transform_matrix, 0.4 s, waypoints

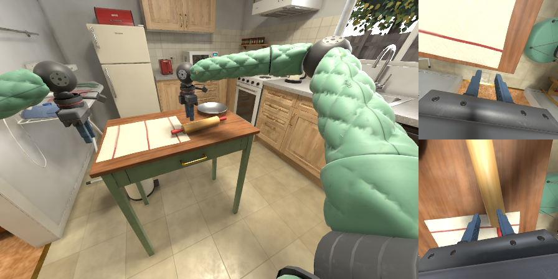R 803 -222 939, 0 0 -100, -99 -12 0, 37. L 735 191 957, 0 0 -100, -100 1 0, 30. Base. Camera 144 -36 1240, 76 -35 -55, -41 -91 0
right matrix: 0.124 -0.992 -0.001 0.803 -0.992 -0.124 -0.004 -0.222 0.004 0.001 -1.000 0.939; gripper: 0.037
left matrix: -0.010 -1.000 -0.001 0.735 -1.000 0.010 -0.004 0.191 0.004 0.001 -1.000 0.957; gripper: 0.030
base: 0.000 0.000 0.000

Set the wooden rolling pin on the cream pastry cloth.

right matrix: 0.140 -0.990 -0.002 0.796 -0.990 -0.140 -0.004 -0.270 0.003 0.003 -1.000 0.945; gripper: 0.090
left matrix: -0.010 -1.000 -0.001 0.734 -1.000 0.010 -0.005 0.190 0.005 0.001 -1.000 0.958
